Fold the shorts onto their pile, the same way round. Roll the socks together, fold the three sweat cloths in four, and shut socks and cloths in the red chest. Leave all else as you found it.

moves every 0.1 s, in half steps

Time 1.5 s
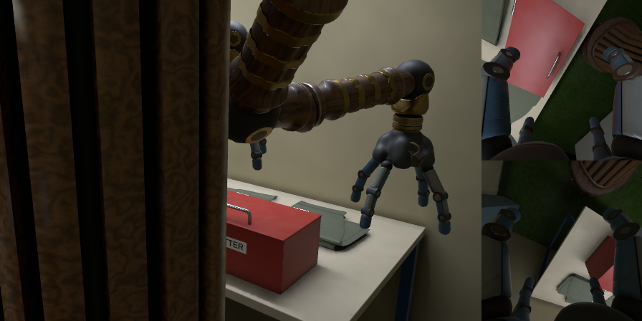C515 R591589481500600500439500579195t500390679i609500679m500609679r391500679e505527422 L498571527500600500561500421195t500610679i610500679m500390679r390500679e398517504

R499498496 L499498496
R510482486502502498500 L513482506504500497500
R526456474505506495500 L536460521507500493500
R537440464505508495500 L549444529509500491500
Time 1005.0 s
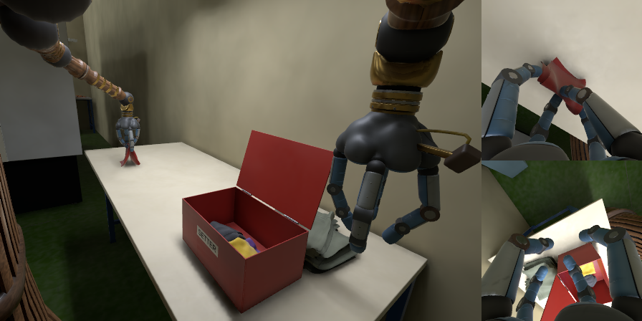C516 R553547338500600500418500557032t500465679i558500679m500517679r443500679e500435258 L331591618500600500582500557000t500509680i565500684m500489679r437500684e297473531

L500444496i497500499r504500499
L499444498i497500499r503500498
L501450497i497500498r503500498
L501472497i497500498r503500498
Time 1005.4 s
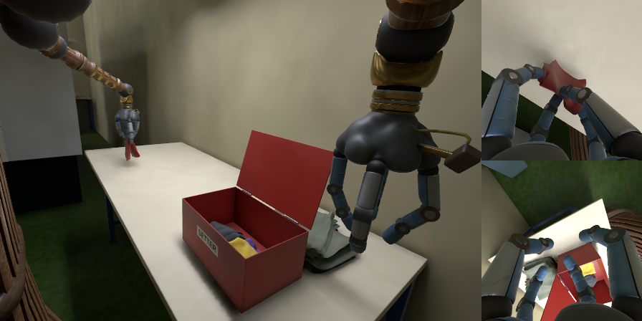C516 R553547338500600500418500557032t500465679i558500679m500517679r443500679e500435258 L331580618500600500582500557000t500509680i561500683m500489679r441500682e295465530

Li497500498r504500498
L499498498i496500498r504500498
Li495500498r504500498
Lr503500499
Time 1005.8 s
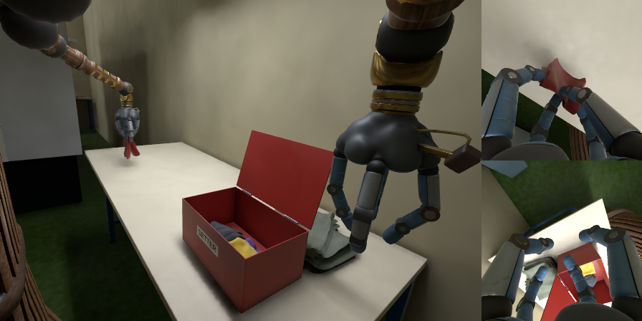C516 R554547338500600500418500557032t500465679i558500679m500517679r443500679e500435258 L331579618500600500582500557000t500509680i556500681m500489679r446500680e295464530

Li496500498r502500499
hold
hold
hold
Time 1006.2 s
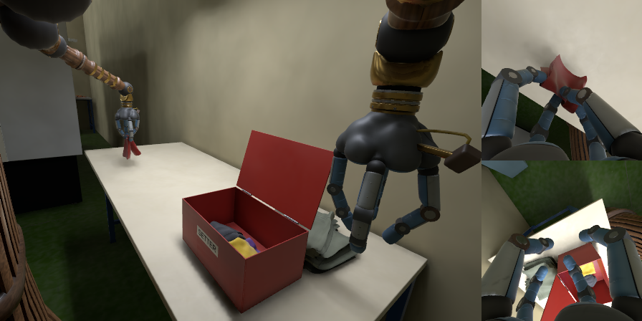C516 R553547338500600500418500557032t500465679i558500679m500517679r443500679e500435258 L331579618500600500582500557000t500508680i552500679m500488680r447500679e295464530

Lt500477484
hold
hold
hold
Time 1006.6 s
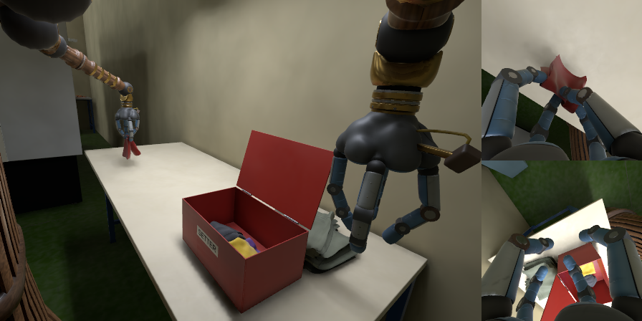C516 R553547338500600500418500557032t500465679i558500679m500517679r443500679e500435258 L331579618500600500582500557000t500508680i552500679m500488680r448500679e295464530

hold
L519484474500504500500
L538472449500508500500
L543466442500510500500
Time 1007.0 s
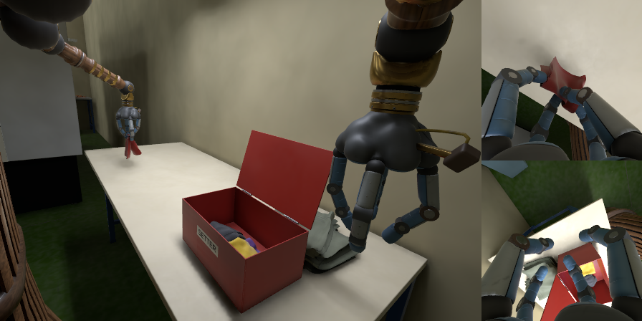C516 R553547338500600500418500557032t500465679i558500679m500517679r443500679e500435258 L335576613500600500584500555000t500508680i552500679m500488680r448500679e293460528

L543466442500510500500
L543466442500510500500
L543466442500510500500
L544468444497510499500
